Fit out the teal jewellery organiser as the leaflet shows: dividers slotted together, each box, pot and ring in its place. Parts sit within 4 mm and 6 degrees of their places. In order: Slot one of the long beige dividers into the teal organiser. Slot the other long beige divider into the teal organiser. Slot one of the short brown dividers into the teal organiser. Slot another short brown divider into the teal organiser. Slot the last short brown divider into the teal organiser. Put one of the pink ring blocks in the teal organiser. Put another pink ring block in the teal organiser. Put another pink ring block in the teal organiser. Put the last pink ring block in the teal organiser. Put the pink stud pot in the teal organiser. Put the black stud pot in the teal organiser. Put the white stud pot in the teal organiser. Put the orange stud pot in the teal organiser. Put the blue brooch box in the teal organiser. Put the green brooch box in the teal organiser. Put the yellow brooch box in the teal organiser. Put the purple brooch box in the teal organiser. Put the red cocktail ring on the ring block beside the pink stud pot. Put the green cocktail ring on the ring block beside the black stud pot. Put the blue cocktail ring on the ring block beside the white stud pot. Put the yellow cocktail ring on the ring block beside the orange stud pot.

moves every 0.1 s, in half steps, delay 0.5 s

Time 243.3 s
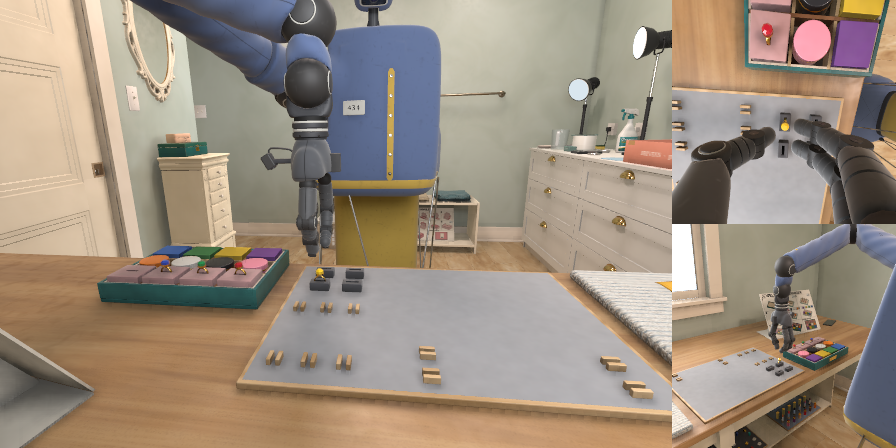C515 R493550406500600500512500599021t500477677i515521678m485521678e402419441

hold
hold
hold
hold
hold
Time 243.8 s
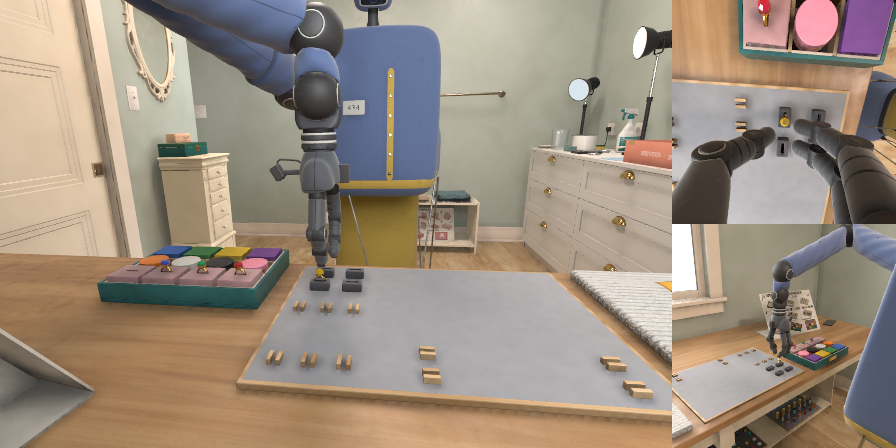C515 R494554406500600500512500599021t500477677i515521678m485521678e402421440

R502510502
R502520500
R500526500500500502500
R500526500
R502524502
R502518502
R502508502
hold
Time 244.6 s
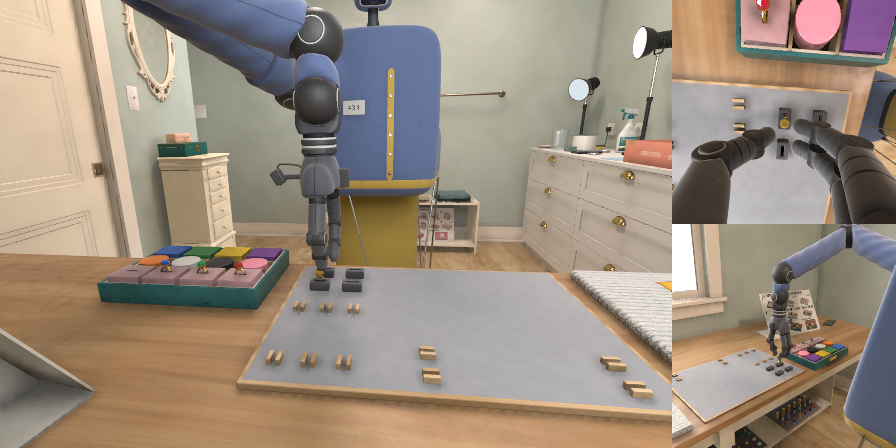C515 R494557406500600500513500599021t500477677i515521678m485521678e402424438

hold
Rt500506500i500495500m500495500
R502498502
Rt500506500i500495500m500495500
Rt500506500i500495500m500495500
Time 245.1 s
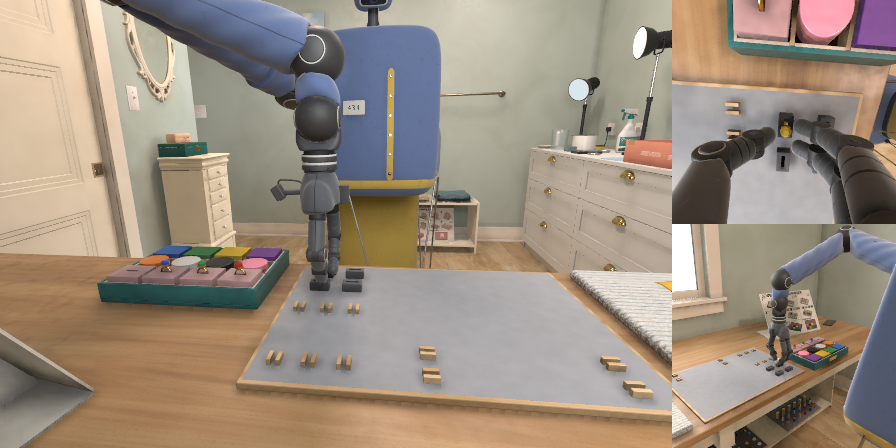C515 R494563406500600500512500599021t500477677i515521678m485521678e403427437

Rt500506500i500495500m500495500
Rt500501500i500499500m500495500
Rm500495500
Rt500499499m500495500
Rt500505498i500496498m500499499
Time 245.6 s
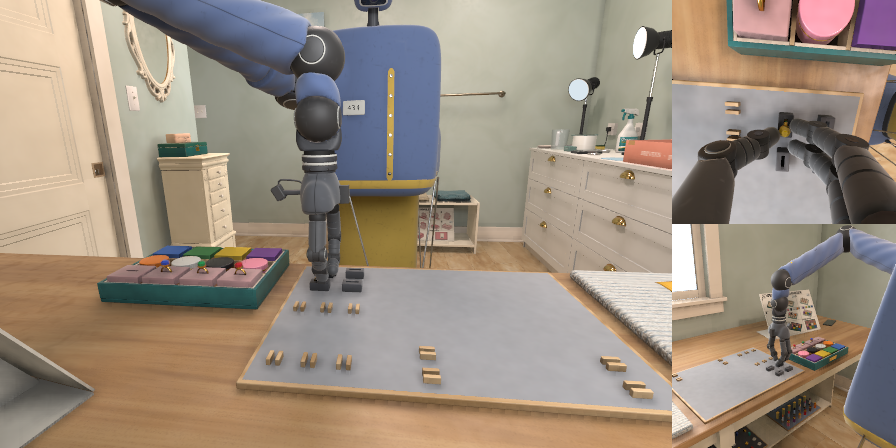C515 R494563406500600500512500599010t500484677i515517678m485516678e403427437

Rt500507498i500495498m500500499
R502490502
R502474502t500504499e502482506
R502454502
R502436502
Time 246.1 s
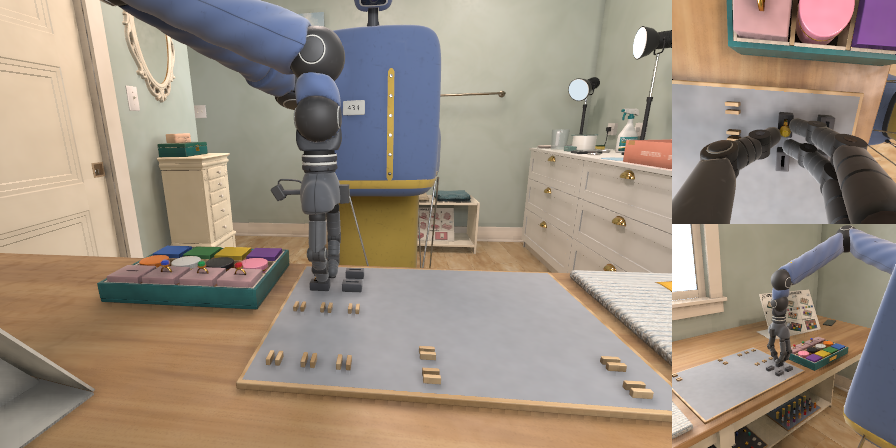C515 R494563406500600500512500599005t500485677i515516679m485508678e403427437

R488428503
R462430502
R434448504502502500500e445472551
R412476505
R400496506502502502500
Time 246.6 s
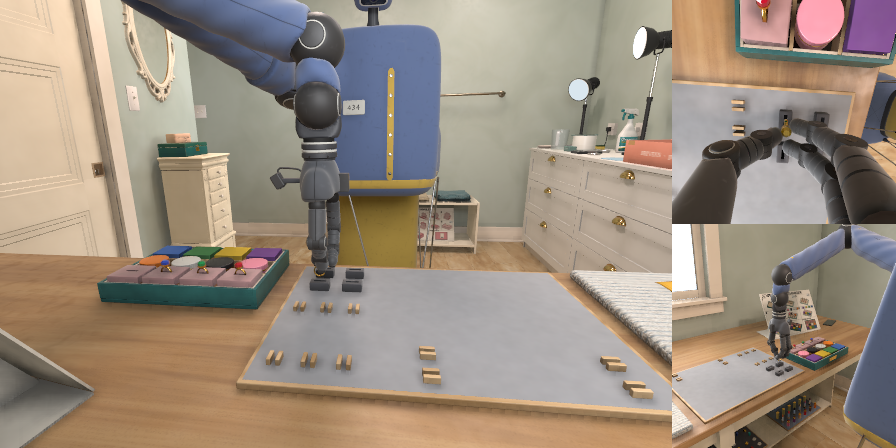C515 R494556406500600500513500599003t500487677i515517679m485509677e403423438

R394502506500504502500e425510561
R396502504500504502500
R396500506500504502500
R396500506e436516564
R396500506500504502500e440514566
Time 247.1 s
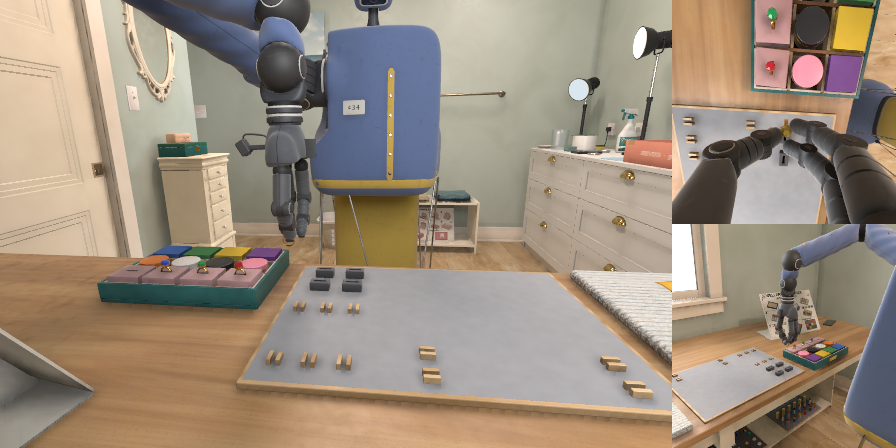C515 R474544407500600501514499599003t500487677i515517679m485509677e386416454

R396500504e444516563
R396500504500502502500e446516565
R396500506500504502500
R396500506
R402504506500504504500
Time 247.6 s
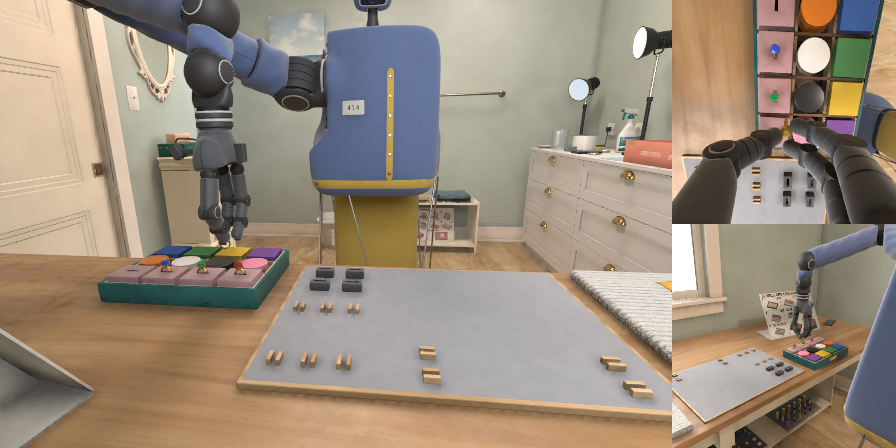C515 R448544409500600501517500599003t500487677i515517679m485509677e370418469

R414510505e471518544
R438516504e480516529
R466522502e487518513
R488524501e494514500
R498516500
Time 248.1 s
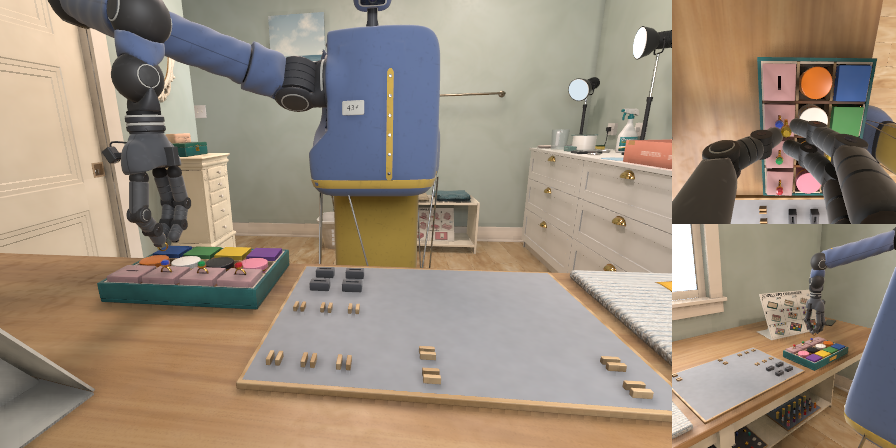C515 R416546411500600501520499598003t500487677i515517679m485509677e353425491

R502508502
R502502502
R502500502
hold
hold
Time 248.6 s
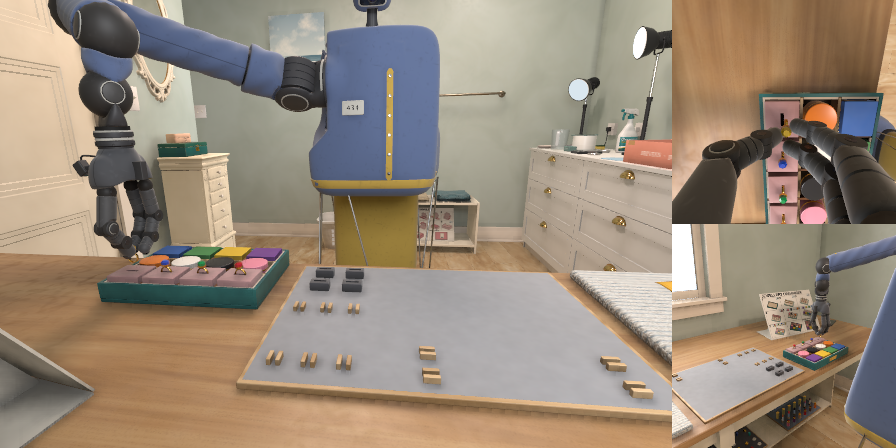C515 R406552411499600501521499598003t500487677i515517679m485509677e351428494

hold
hold
hold
hold
hold
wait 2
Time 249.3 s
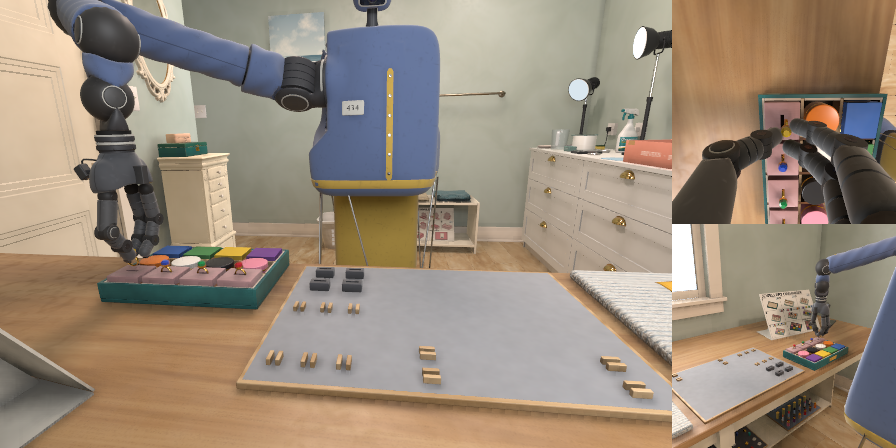C515 R406553411498600501521499598003t500487677i515517679m485509677e351428494

R500496500498500500500
R498498498496500500500
R498500498496500498500
R500500500
R500500502
R502500502
R502502502
R502502502
R502502502
hold
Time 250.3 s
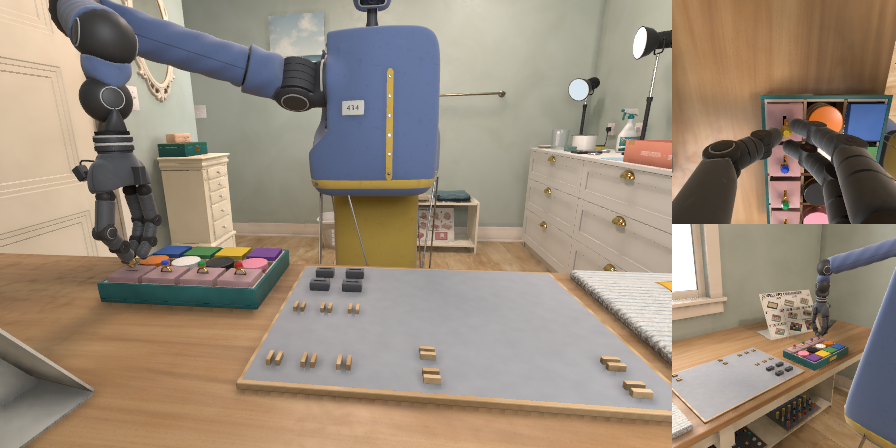C515 R405553410499600499520501598003t500487677i515517679m485509677e349429496

R502500500
R502502500
R502496502
R502498504
hold
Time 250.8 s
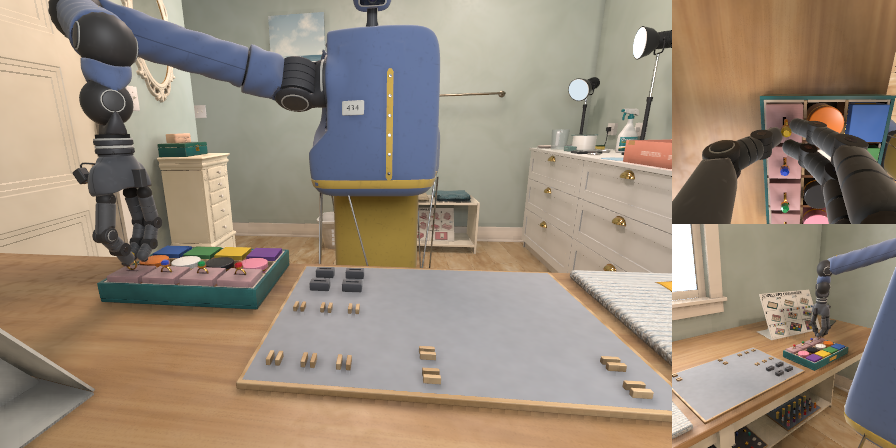C515 R405554410499600499521501598003t500487677i515517679m485509677e349430496

hold
hold
hold
R502500500
R502500498
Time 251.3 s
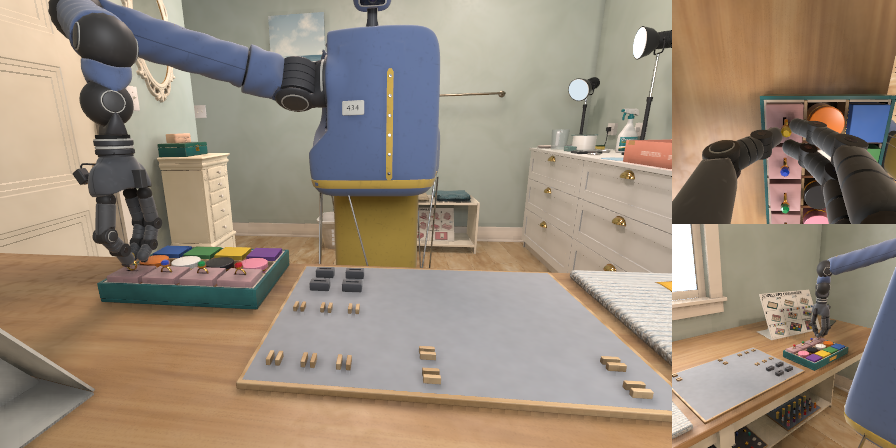C515 R405555410499600499521501598003t500487677i515516679m485509677e349430496

R502500496
R502500496
hold
R502500504
R502500506
R502500508
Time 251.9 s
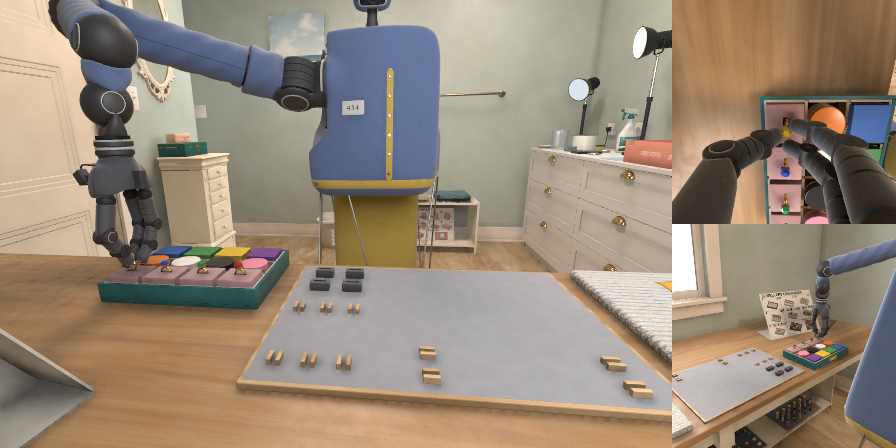C515 R405555410499600499521501598003t500487677i515516678m485509677e350430495

hold
hold
hold
hold
hold
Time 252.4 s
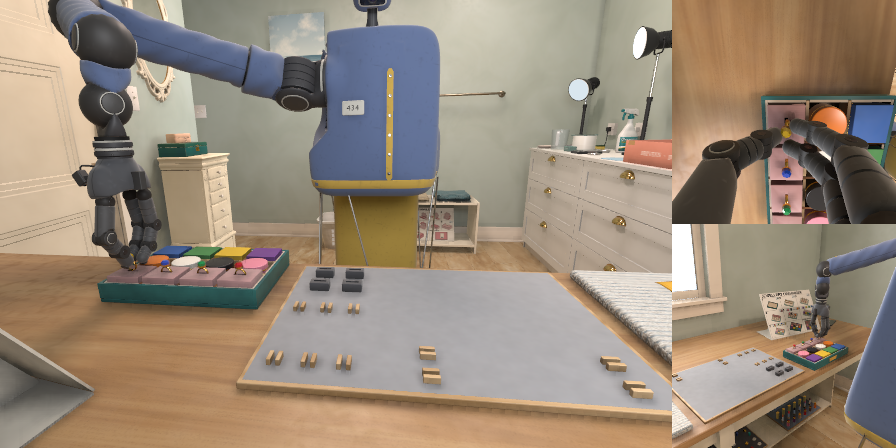C515 R405555410499600499521501598003t500487677i515516678m485509677e349430495

R502494502i500496499
R502492502t500502499i500498500m500499500
R502494498
R504496496
hold
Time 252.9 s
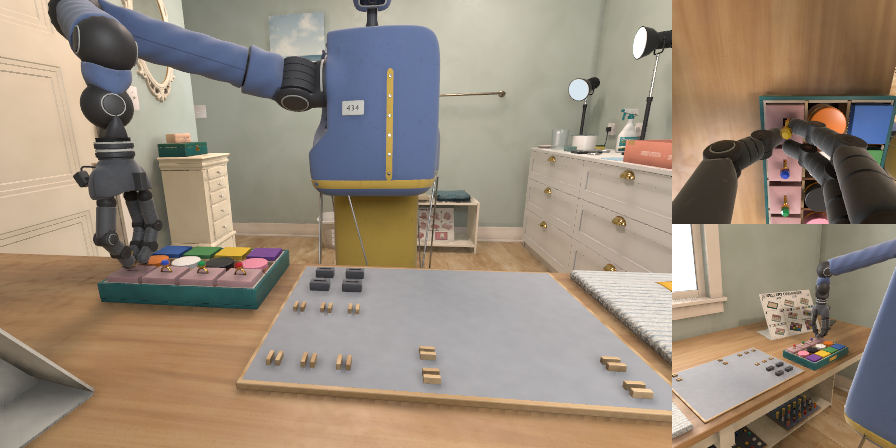C515 R405556410499600499521501598000t500489676i515513677m485509677e349431495

Ri500499500
hold
hold
Rt500501500
hold
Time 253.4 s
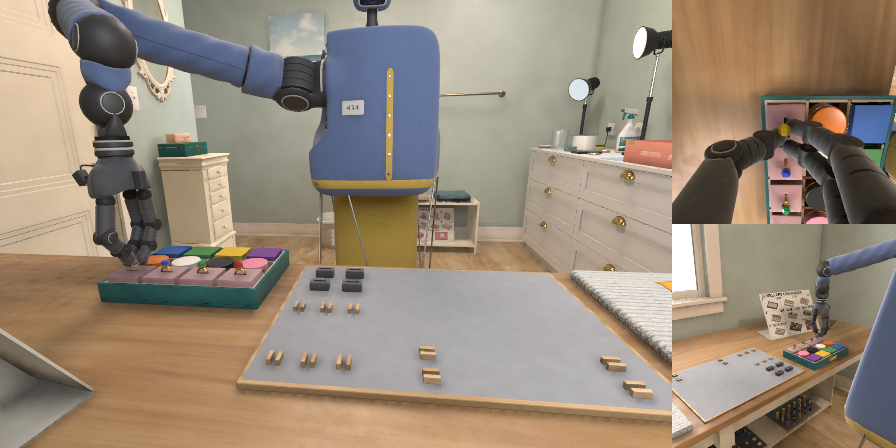C515 R405555410499600499521501598000t500491675i515511677m485508677e350430495

hold
Rm500499500
hold
hold
R502492500i500499500
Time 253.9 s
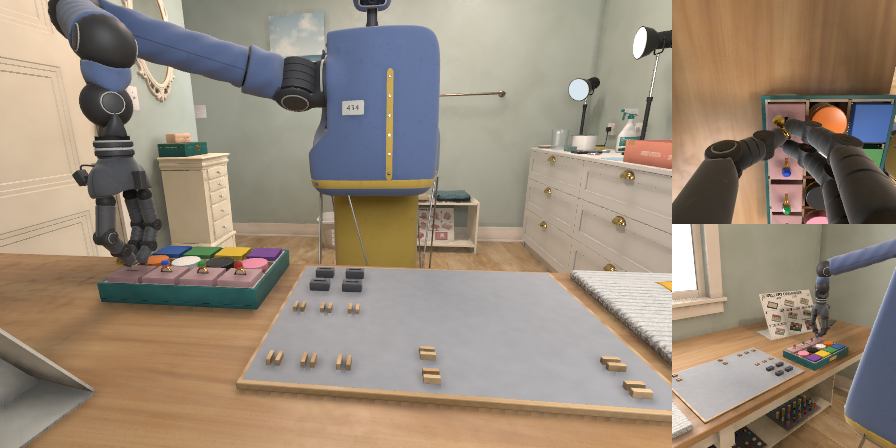C515 R405555410499600499521501598000t500492675i515510677m485508677e350430495

R502490500t500501500
R502488502
R502490502500502500500
R502492502502504494500m500499500
R502496500503508490500
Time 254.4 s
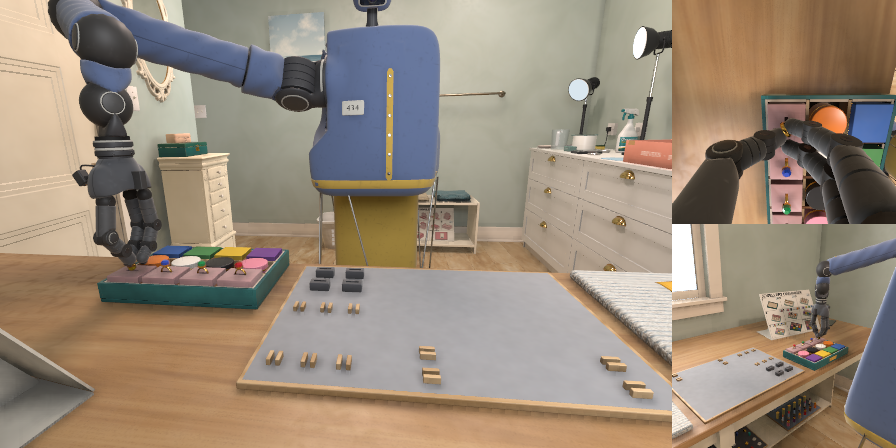C515 R405555410499600499521501598000t500492675i515510677m485508677e350430495

R502496500505510486500
R504496500507512482500t500501500i500499500
R504496498507514480500
R504498500507514480500
R504498500509516477500m500498500
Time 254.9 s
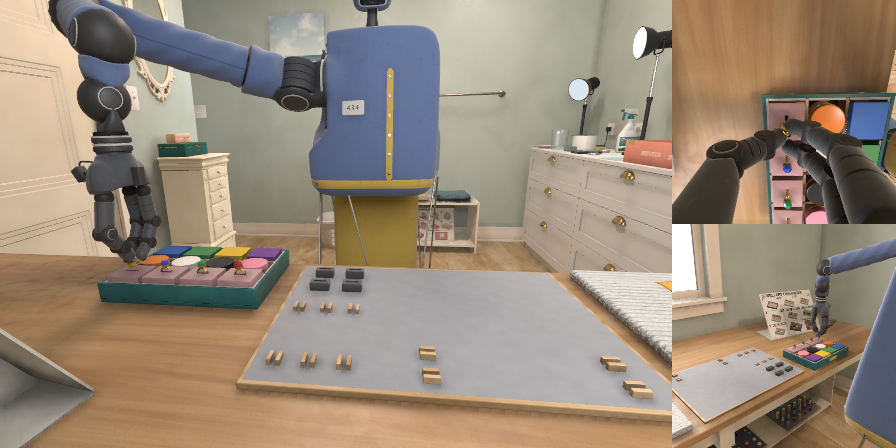C515 R405553410502600500523500597000t500492675i515510677m485508677e349431497

R504496500509516475500t500501500e491520513
R504496498509516475500i500499499m500498499
R504498500509518475500t500502499e483546519
R504500500508518473500
R502500500508518473500i500499500
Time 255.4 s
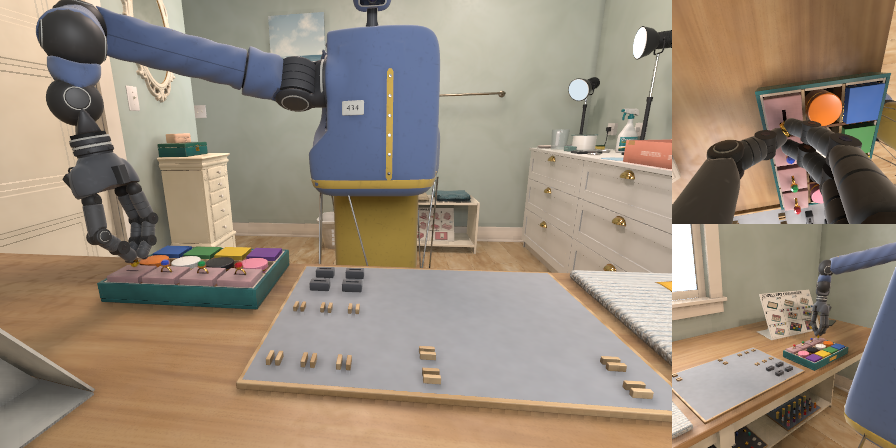C515 R406553409520598505534488593000t500493676i515509678m485508678e345436501

R504496500509518475500
R506498502509516477500
R504500502507516478500
R504500500507514478500
R502500502507512480500
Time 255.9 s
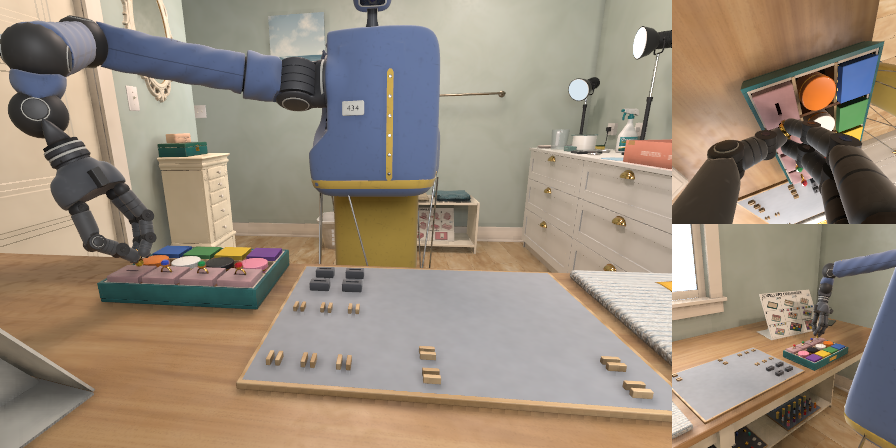C515 R407553408544590507544471585000t500493675i515509677m485507677e342445506

R502498500505512484500
R504498502503510488500
R504496502503506490500
hold
hold
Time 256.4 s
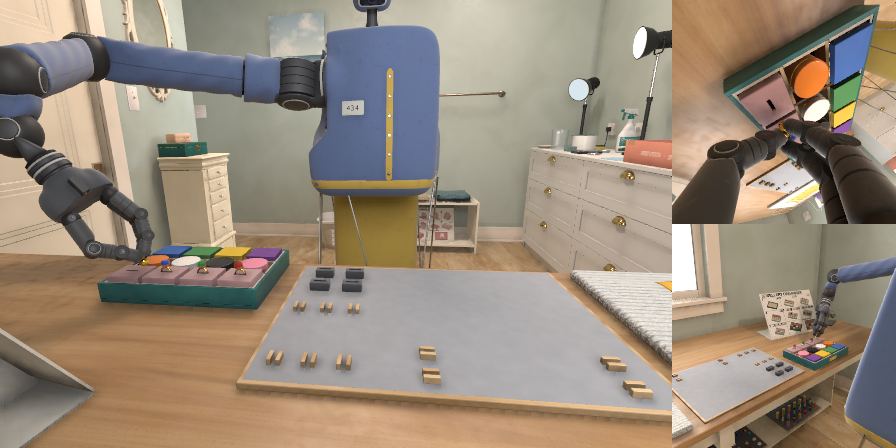C515 R409553408562578506548455575000t500493675i515508677m485507677e339452510

hold
hold
hold
hold
hold
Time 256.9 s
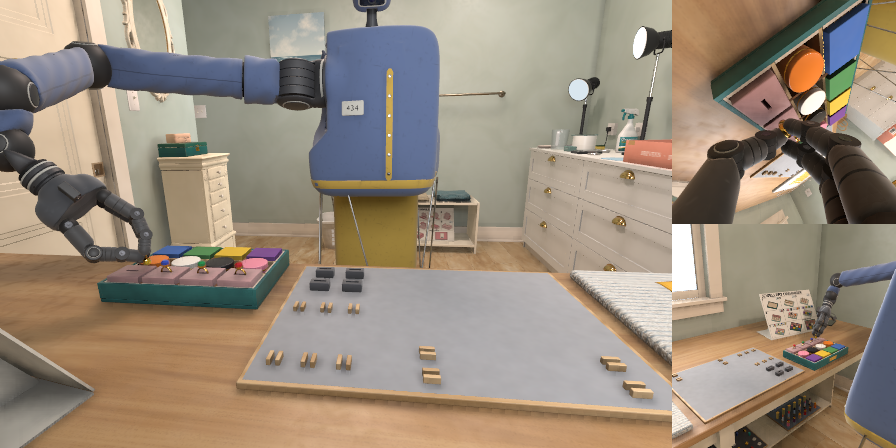C515 R409553408570572505548448571000t500493675i515508677m485507677e338455512

R496500502500508500500
R490504505502516498500
R488504507504518496500
R488504505504516496500
R492506502502510498500
R496506502500506500500
R496504502
R494504504
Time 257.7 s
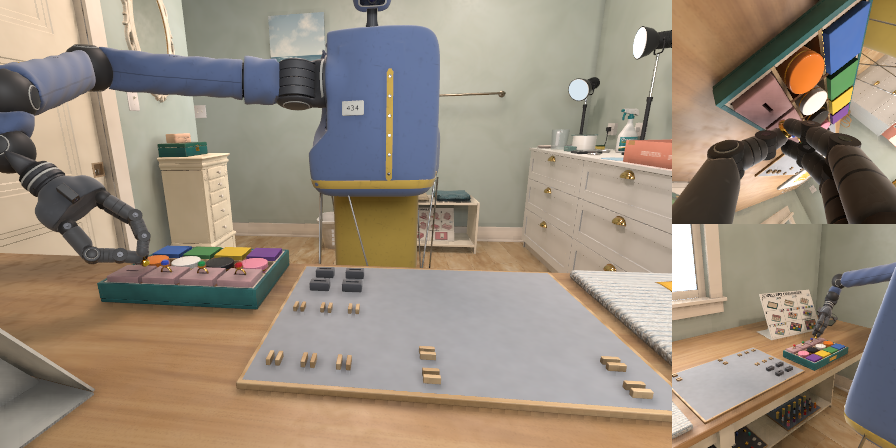C515 R407554408570571500553447566000t500493675i515508677m485507677e337457518

R494504502
R494504502
R496502502
R496502502t500501500m500499500
hold
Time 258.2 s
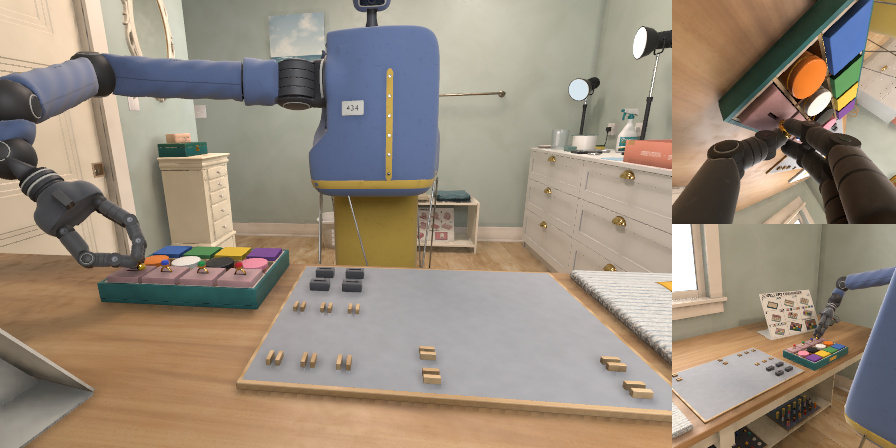C515 R405556409571570496557446562000t500493675i515508677m485507677e336459521

hold
hold
hold
hold
hold
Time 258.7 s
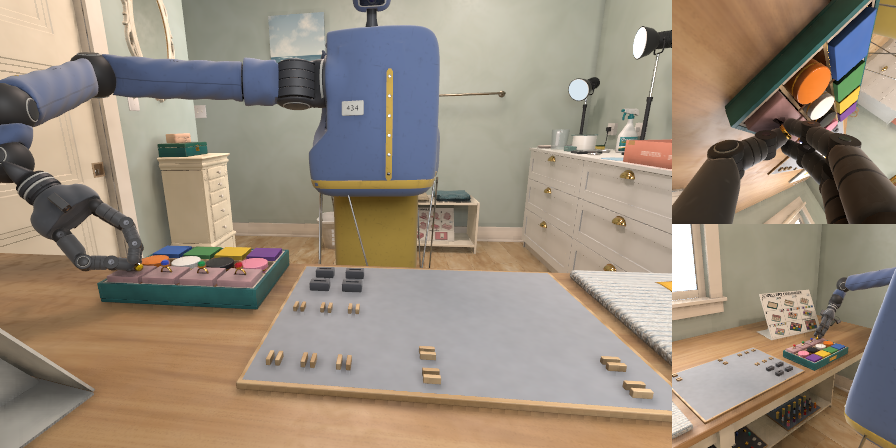C515 R403558409571570496557446562000t500493675i515509677m485507677e336460521

hold
R502498502
R500500502
R500502502
R500500502
R500500502
hold
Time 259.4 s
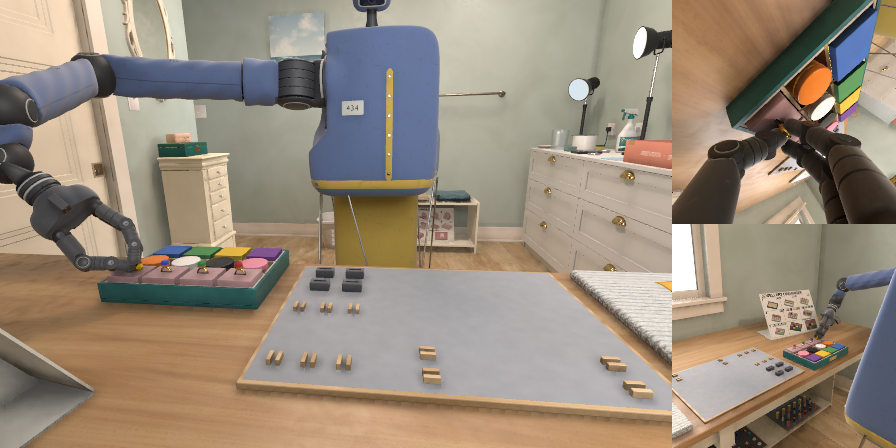C515 R403558409571570496557446562000t500493676i515508677m485507678e336460521

hold
hold
Rm500498499
hold
hold
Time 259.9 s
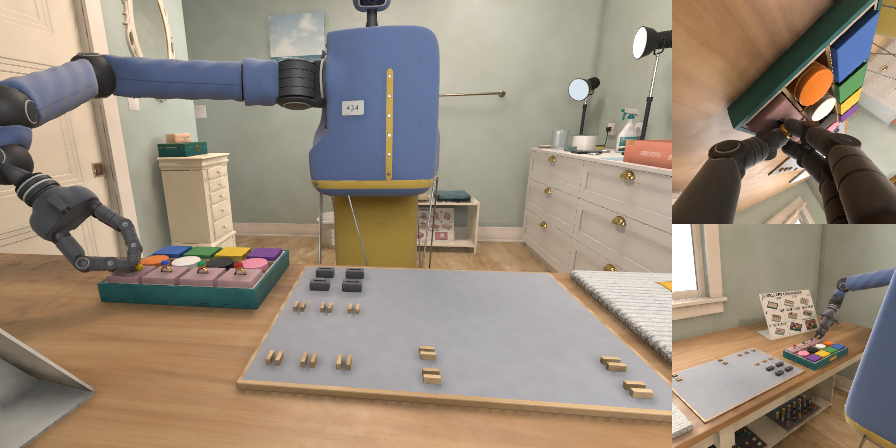C515 R403559409571570496557445562000t500494675i515509677m485507678e336460521

R502498502
R502496502
R502496504
R500496504
hold
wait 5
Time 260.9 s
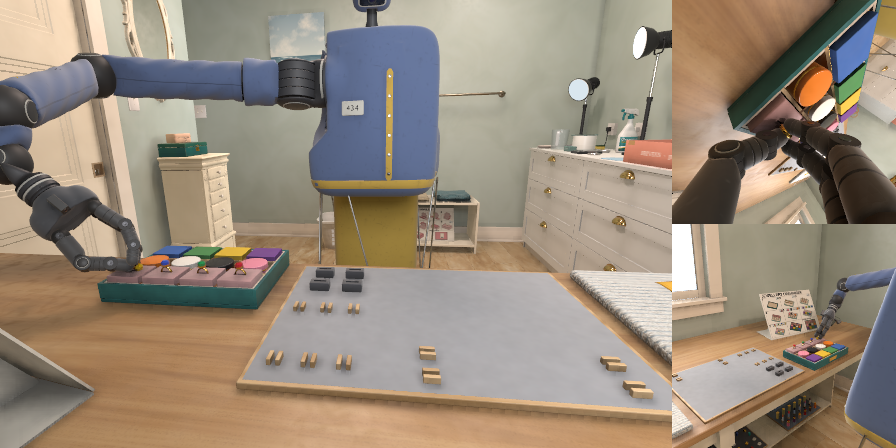C515 R402558409571570496557446562000t500494675i515509677m485507678e336460521

hold
R504498502500494500500
R504498502500490500500
R504498500500490500500
R504496500500490500500
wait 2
R502498502500498500500
hold
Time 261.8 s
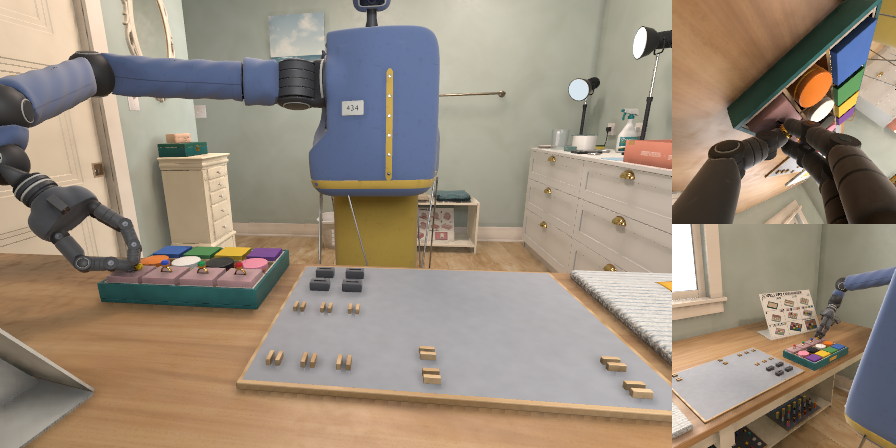C515 R403558409572570500553445565000t500494675i515509677m485507678e337459518

hold
hold
R502496502
hold
hold
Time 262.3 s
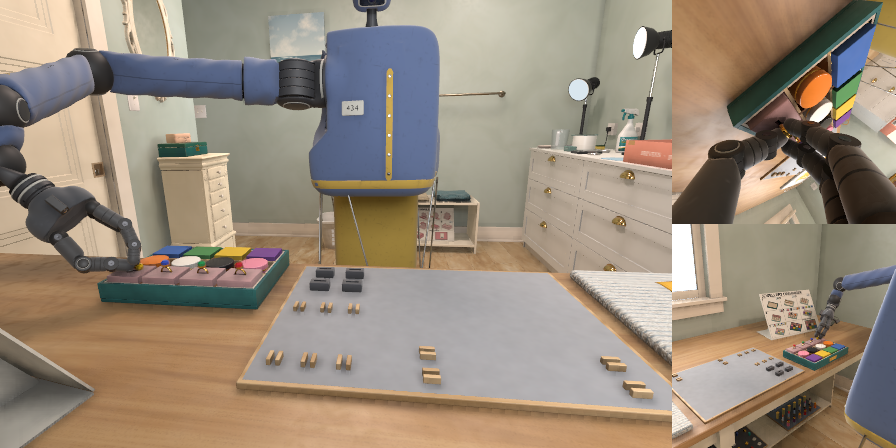C515 R403558409572570503551445567000t500494675i515509677m485507678e337458515

R502498502
hold
Rt500497500i500501500m500501500
Rt500492501i500505501m500506500
Rt500489501i500508500m500509500
Rt500488502i500507501
R502498502t500488502
Rt500488503
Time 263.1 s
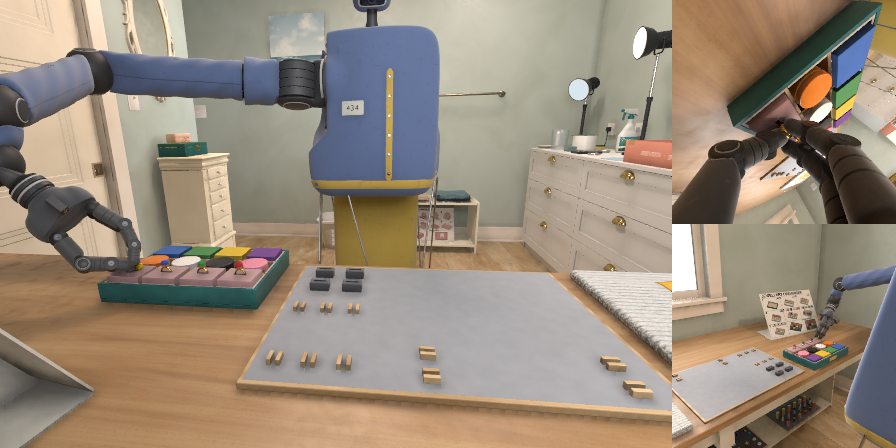C515 R403558409572570503551445567000t500494675i515509677m485507678e337458515

Rt500488504
Rt500488504
Rt500487505
R502500502t500486505
R502498502t500486505
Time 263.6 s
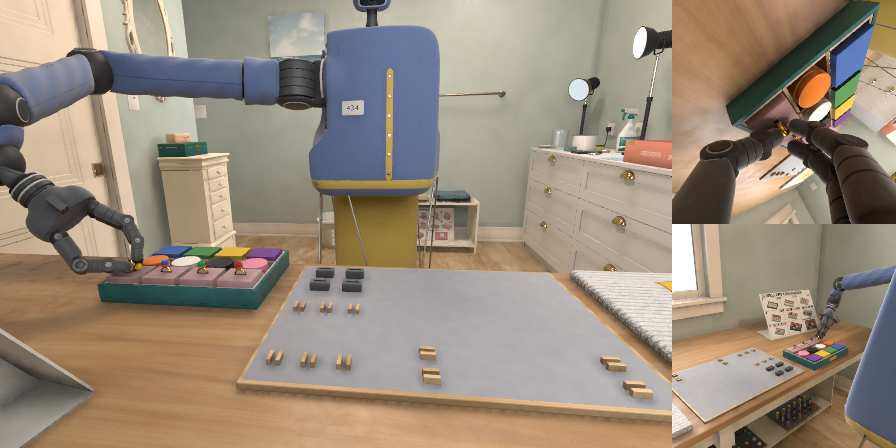C515 R403558409572570503551445567006t500488674i515516678m485516678e337458515

Rt500485505
R502500500
R502498500t500486505
Rt500486505
R502498502t500486504
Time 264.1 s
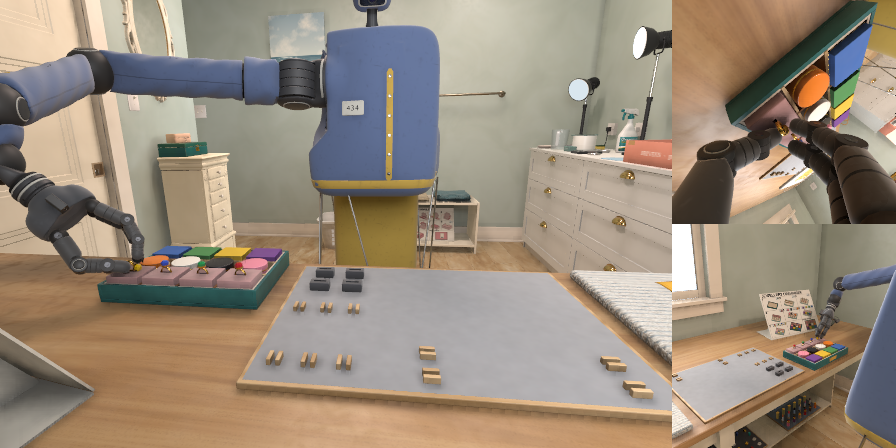C515 R403558410572570503551445567008t500485675i515516678m485516678e337458515

Rt500487504
hold
hold
hold
Rt500489503
